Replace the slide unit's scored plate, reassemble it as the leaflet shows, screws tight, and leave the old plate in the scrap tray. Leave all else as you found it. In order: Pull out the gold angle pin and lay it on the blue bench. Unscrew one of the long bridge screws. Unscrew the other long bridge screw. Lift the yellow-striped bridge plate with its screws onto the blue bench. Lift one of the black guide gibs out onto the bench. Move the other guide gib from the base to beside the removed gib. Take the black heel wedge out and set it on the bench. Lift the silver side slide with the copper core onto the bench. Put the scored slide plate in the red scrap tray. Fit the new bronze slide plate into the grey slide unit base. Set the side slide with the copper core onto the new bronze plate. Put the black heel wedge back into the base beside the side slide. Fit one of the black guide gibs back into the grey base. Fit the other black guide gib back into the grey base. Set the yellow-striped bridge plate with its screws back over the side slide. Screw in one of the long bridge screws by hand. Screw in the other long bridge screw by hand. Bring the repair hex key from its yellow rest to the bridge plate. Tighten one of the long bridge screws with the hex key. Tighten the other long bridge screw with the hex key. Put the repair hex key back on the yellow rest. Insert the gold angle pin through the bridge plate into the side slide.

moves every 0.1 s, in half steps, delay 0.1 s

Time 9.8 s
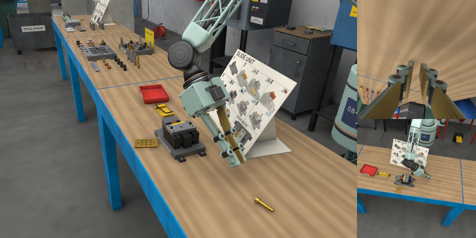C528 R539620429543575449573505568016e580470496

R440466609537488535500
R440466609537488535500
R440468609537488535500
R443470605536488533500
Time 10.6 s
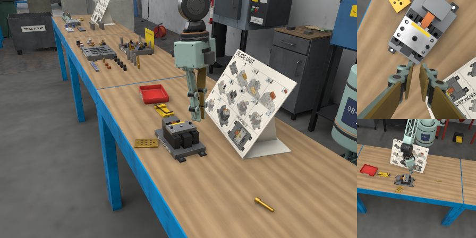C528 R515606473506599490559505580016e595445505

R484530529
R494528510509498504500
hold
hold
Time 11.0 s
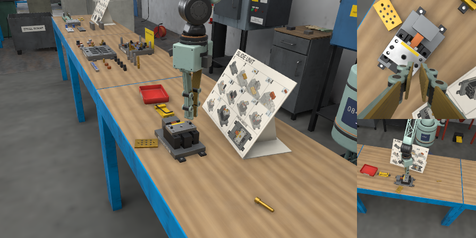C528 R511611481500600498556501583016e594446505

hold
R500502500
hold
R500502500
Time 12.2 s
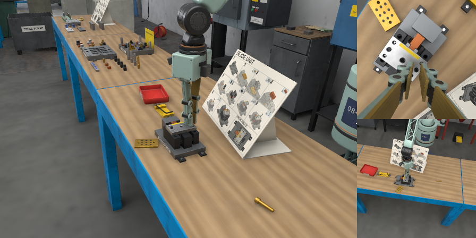C528 R510617480500600500556500583016e591451503

hold
R500502500500494500500
R500502500500464500500
R500502500500432500500
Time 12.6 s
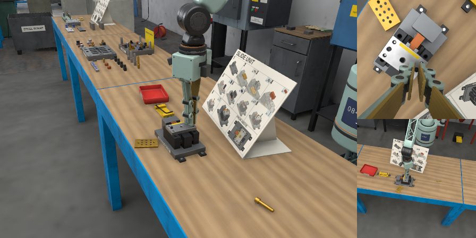C528 R510617480501600500555499584008e591451503

R500502500500416500500
R500502500500414500500
R500502500500414500500
R500502500500416500500
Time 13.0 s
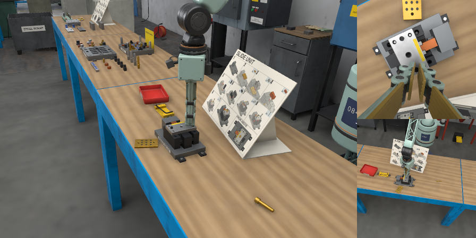C528 R510617480500600501504499600008e592451503

R500502500500430500510
R500502500500460500504
hold
hold
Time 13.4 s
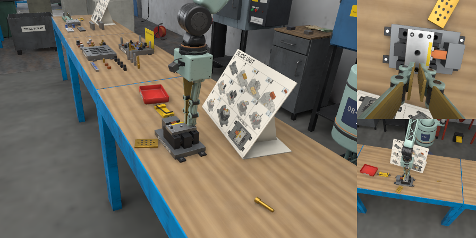C528 R510617480500600501457499590015e592450503

R499502498
R502502495
R499500489
R487500484
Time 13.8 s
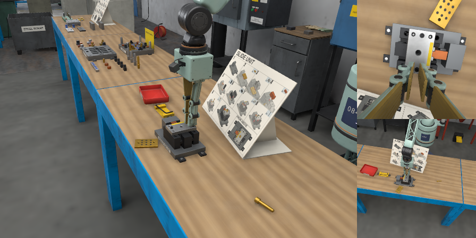C528 R511617480500600501457499590012e592450503

R477502487
R478504501
R495502516
R525502525
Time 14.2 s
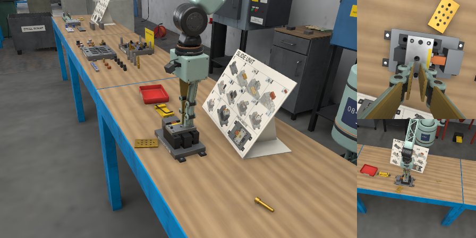C528 R507617479500600501457499590012e590453502

R544502524
R538504507500500500500
R511504487
R474502473
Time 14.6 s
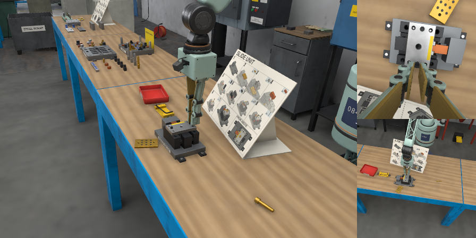C528 R514617482500600500457500590012e593448504

R456502476
R463502495
R490502515
R526502527
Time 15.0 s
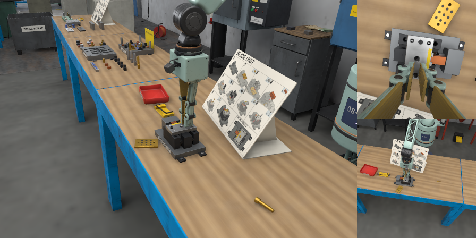C528 R507617479501600501457500590012e590453502

R544502524
R538502507
R509502486
R475500475
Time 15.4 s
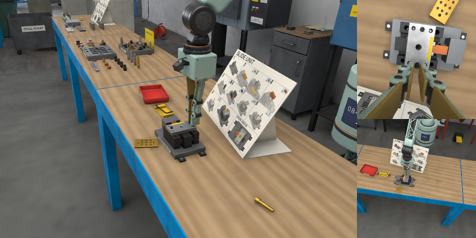C528 R513617481499600500457500590012e593448504

R457502478
R465502494
R490502515
R524502528
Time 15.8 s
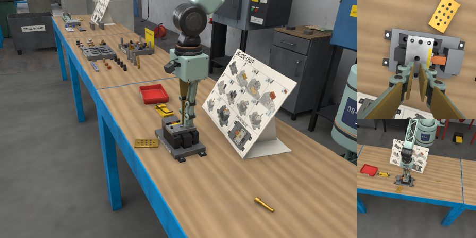C528 R507617479501600501457500590012e590453502

R543502525
R538502507
R510502488
R477500474
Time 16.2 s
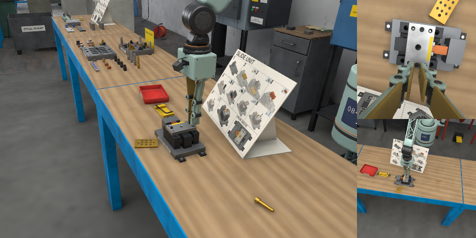C528 R513617482499600500457500590012e593448504

R457502478
R463502495
R490502515
R525502525
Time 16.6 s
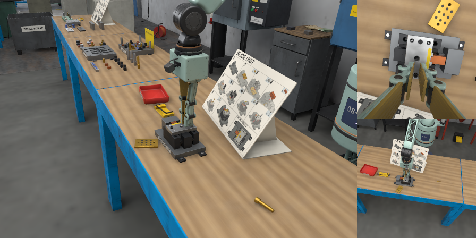C528 R507617479501600501457500590013e590453503

R544502524
R539502509
R511502487
R477500474
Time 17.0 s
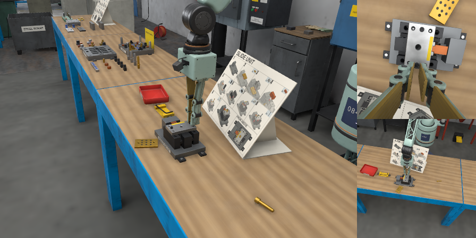C528 R513617482499600500457500590012e593448504

R457502478
R463502495
R490502515
R526502527
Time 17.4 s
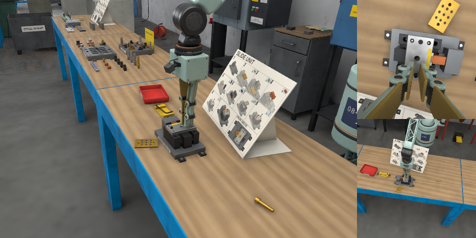C528 R507617479501600501457500590012e590453502

R544502524
R538502507
R511502487
R475500475
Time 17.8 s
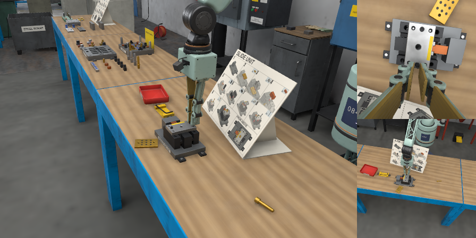C528 R513617481499600500457500590012e593448504

R457502478
R463502495
R490502515
R523502526
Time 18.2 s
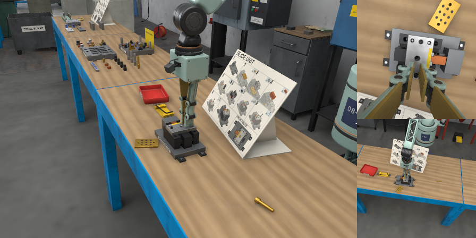C528 R507617479501600501457500590012e590453502

R543502522
R538502507
R509502486
R474500473
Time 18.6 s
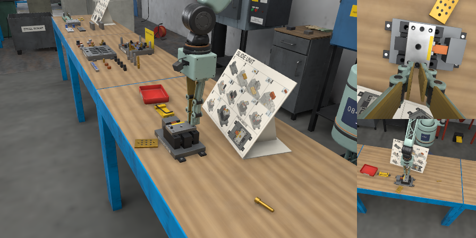C528 R513617482500600500457500590012e593448504

R457500475
R469502489
R488502502
hold
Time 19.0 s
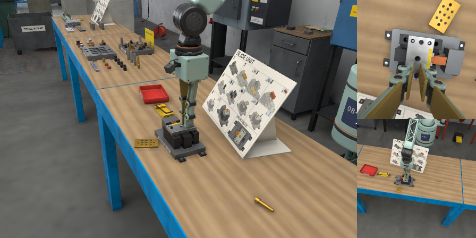C528 R507617478501600501457500590012e590453502

hold
hold
R500490500
R497480499500504500504
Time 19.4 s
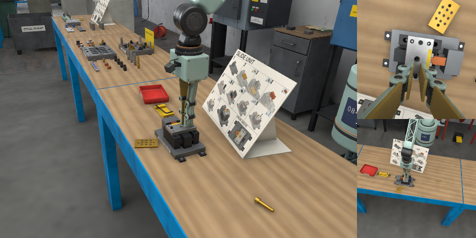C528 R507617479500600500457500590012e590452502

R488474495500528500500
R479480491500554500500
R470490486500570500500
R464496483500574500500
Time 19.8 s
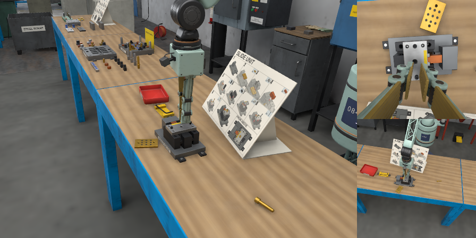C528 R504613477500600500482500598016e591451503

R460500480500576500500
R461500482498576501500
R467504486499572503500
R474516489499562503500
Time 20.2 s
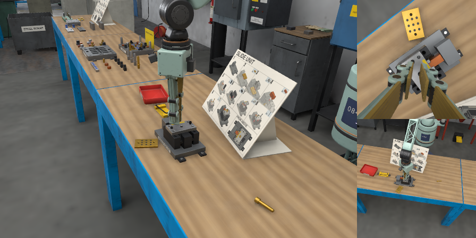C528 R496612474501600500537500593016e587457501

R485522492499538503500
R495522498
R500516500
R500510500500498500484
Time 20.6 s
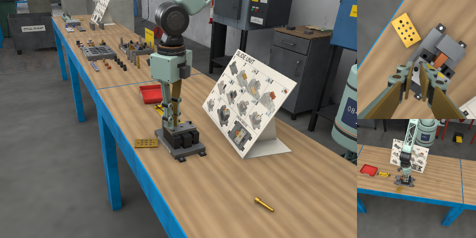C528 R494617473500600500557500582016e585461500

hold
R500502500
hold
R500502500500494500500
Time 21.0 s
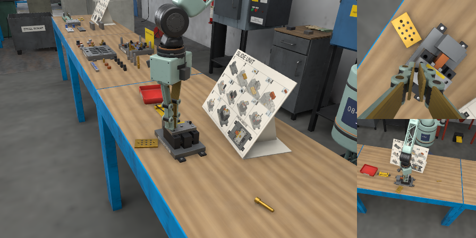C528 R493617472500600500557500582008e584462499

R500502500500466500500
R501502502500436500500
R501502502500420500500
R501502502500418500500
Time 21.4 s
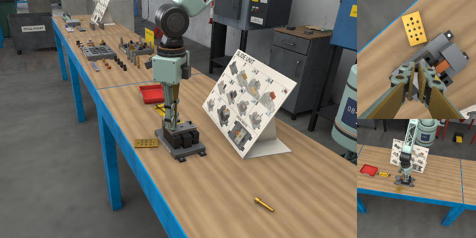C528 R493617472500600500529500596008e584462500

R501502502500416500500
R501502502500416500500
R501502502503424501510
R501502502503454501504
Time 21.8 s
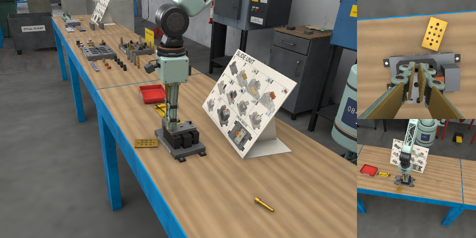C528 R493617472500600499470501595008e584462500

hold
hold
R500500500500500500500
R502500495
R501500488
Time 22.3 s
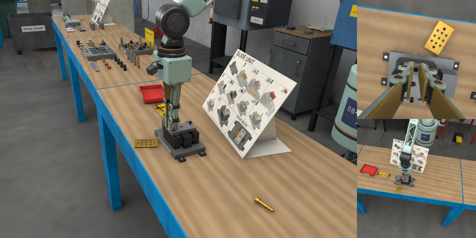C528 R494617473500600500457500590012e584462499

R490500485
R479500486
R479500500
R491502516
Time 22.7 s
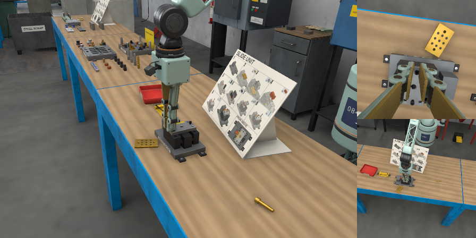C528 R492617471500600500457500590013e584463498

R519504526
R541504526
R541504512
R519504492
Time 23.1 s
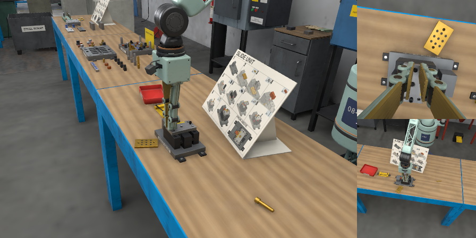C528 R494617473500600500457500590013e585461500

R483502477
R459500474
R460502492
R483506511
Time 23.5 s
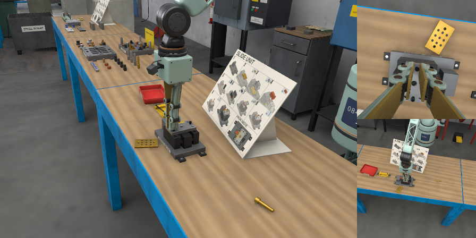C528 R493617471500600500457500590013e584463499

R519500528
R542502528
R541500512
R516500492
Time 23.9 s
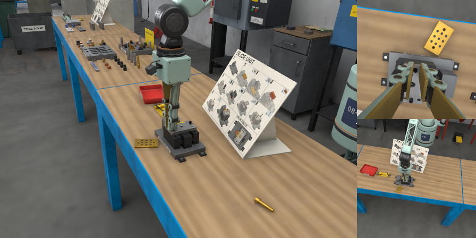C528 R495617473500600499457501590013e585461500

R481502476
R458502477
R461502491
R484500513
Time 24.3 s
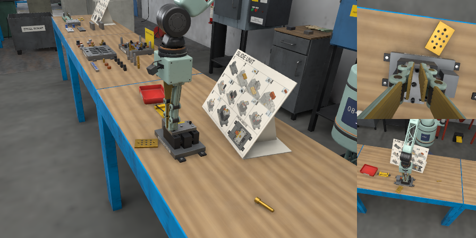C528 R492617471499600500457500590012e584463499

R519500526
R542502528
R541500512
R516502492
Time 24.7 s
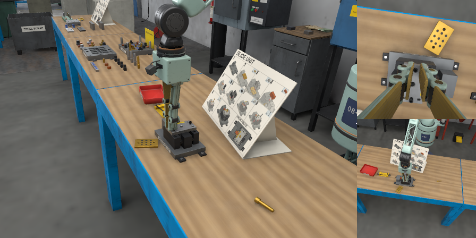C528 R495617473500600500457500590013e585461500

R482502475
R459500474
R460502492
R482502512
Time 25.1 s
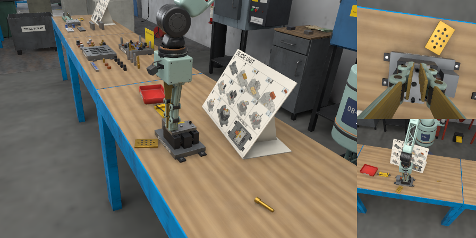C528 R493617471499600500457500591012e584463499

R519500526
R542502528
R541500514
R521502493
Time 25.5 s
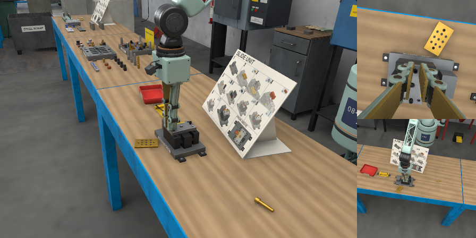C528 R494617473499600499457501590013e585461500

R485500476
R460500476
R459502490
R482500512
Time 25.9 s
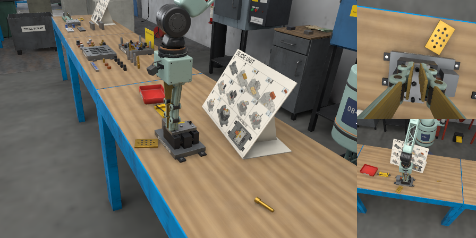C528 R493617471500600500457500591012e584463499

R519502526
R542502528
R541500512
R518500491
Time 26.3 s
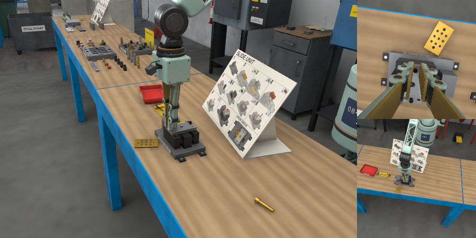C528 R494617473500600500457500590013e585461500

R483500477
R458500477
R460502492
R484502513
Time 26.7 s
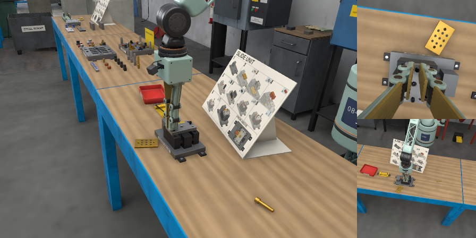C528 R492617471500600500457500590012e584463499

R519500528
R541504526
R538502512
R515500490
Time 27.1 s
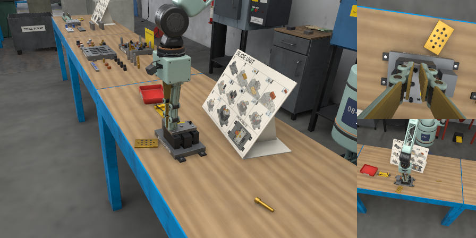C528 R495617473500600500457500590013e585461500

R481502476
R459500474
R466502487
R485502501
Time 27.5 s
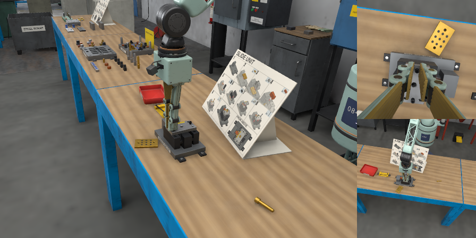C528 R492617471500600500457500590012e584463499

R497500506
hold
hold
hold
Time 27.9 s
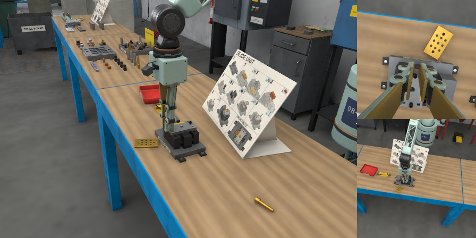C528 R491617471500600500457500590012e583464499

R498490501
R504478503500500500540
R531464515500500500540
R557460526500500500540
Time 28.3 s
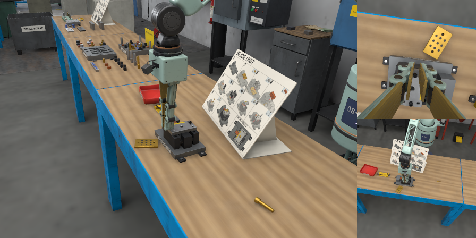C528 R491615471500600500457500590012e584463499

R559470525500500500540
R541490517499500498536
R518504509
R507502505
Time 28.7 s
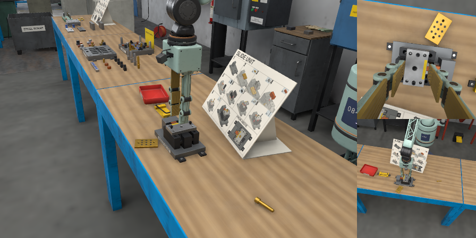C528 R501610476498600499457500590061e591452502

hold
hold
R499526498502500499500
R501548497504500498500
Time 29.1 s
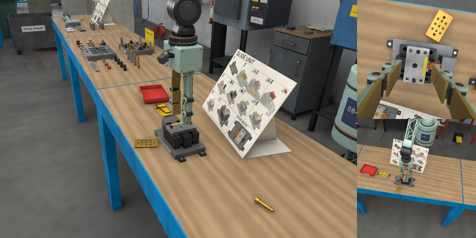C528 R502610477500600499457500590068e591452503

R501554497
R502534499
R501516502
hold
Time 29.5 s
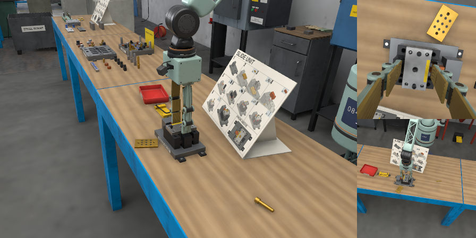C528 R502619476501600501457499590068e587457501

R500500500
R500498500500500500494
hold
R500500500
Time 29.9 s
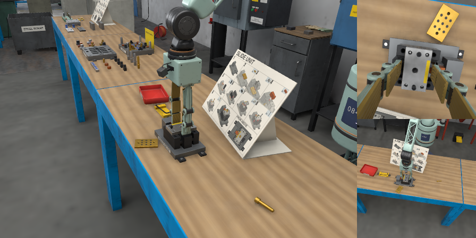C528 R502620476501600501457499590068e587458501

hold
R500500500500500500460
R500500500500500500460
R500500500500500500460
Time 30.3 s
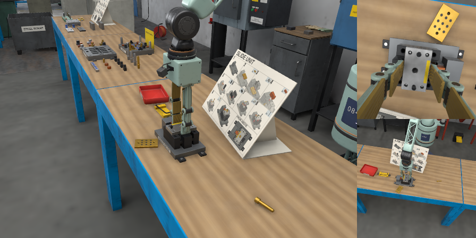C528 R502620476501600501457500590056e587458501

R500500500500498500490
R500500500500498500490
R500500500500500500490
hold
